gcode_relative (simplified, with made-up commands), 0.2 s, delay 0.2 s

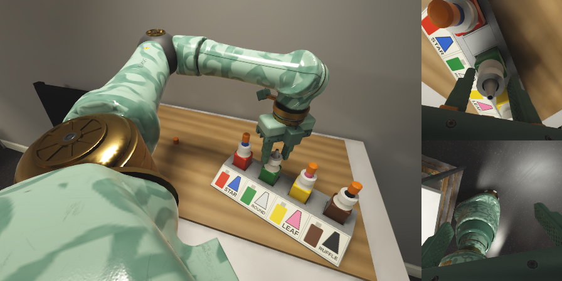R 366 -319 267, 0 1 -100, -22 -98 -1, 110. L 414 313 131, 0 1 -100, 98 -22 -1, 44. Base. Head 63 42. Camera 113 75 496, 33 66 -67, 89 -45 0

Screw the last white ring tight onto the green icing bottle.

T2 G91 G1 X0.5 Y0.3 Z-0.7 A0.0 B0.0 C0.0 S26.2
